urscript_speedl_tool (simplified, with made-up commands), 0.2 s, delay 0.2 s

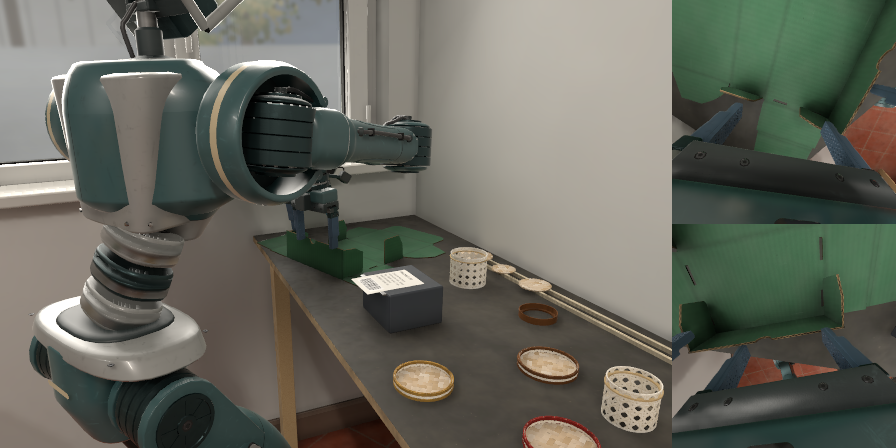R -54 371 1133, 3 100 -1, 70 -3 -71, 100. L -69 366 1289, 14 99 3, -70 12 -71, 110. Base. Camera 454, -1 29 96, 100 2 0

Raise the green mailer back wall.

right: speedl(in_tool([0.000, 0.000, 0.000, 0.00, 0.00, 0.00]), a=5)
right: rq_move(22)
left: speedl(in_tool([0.014, -0.083, -0.069, -0.12, -0.01, 0.03]), a=5)
left: rq_move(0)
set_base([0.000, 0.000, 0.00])
